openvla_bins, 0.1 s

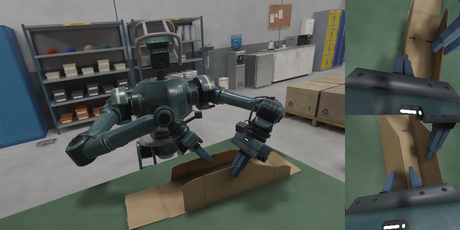R 117 148 657, 69 69 21, 27 2 -96, 34. L 190 175 585, -45 88 13, -30 -29 91, 2. Base. Camera 475, -10 -94 -34

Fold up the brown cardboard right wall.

131 135 123 120 130 126 77 128 128 128 128 128 128 0 128 128 128
